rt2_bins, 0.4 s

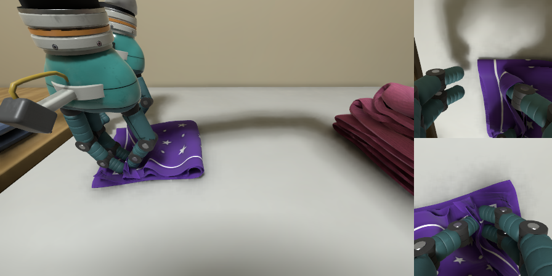R 390 120 21, 14 3 -99, 10 99 4, 0, tips 0 -12 146, 12 3 147, -12 5 147. L 499 174 33, -19 17 -97, 5 -98 -18, 40, tips 0 29 146, 12 -28 147, -12 -28 147. Base. Head 0 31. Camera 191 0 178, 85 0 -52, 0 -100 0

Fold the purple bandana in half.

0 128 131 130 128 128 128 255 128 116 137 128 137 135 128 138 134 128 128 128 128 128 128 174 128 128 128 128 128 128 128 128 128 128 128 128 128 128
